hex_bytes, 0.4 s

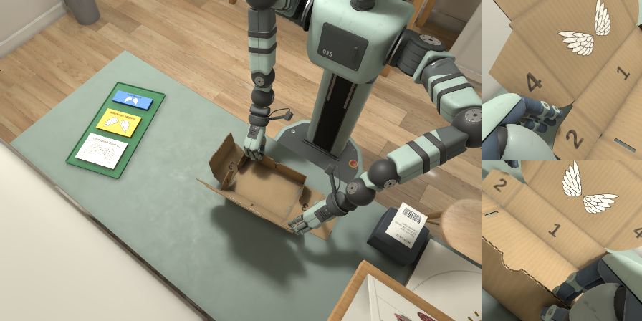R 37 978 552, 19 97 -16, -53 -4 -85, 0, tips 14 32 104, 17 41 104, 7 42 104, -11 42 102. L 157 946 340, -18 94 30, 78 -5 62, 81, tips 13 10 103, 18 -88 105, 3 -89 105, -10 -90 102. Base. Camera 1878, -2 88 48, 100 3 0

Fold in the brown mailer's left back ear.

800800800800800800FFF8008008008008008008008008008008008006D274E7CE5A590C611000800800800800800800800800800800800800800800800
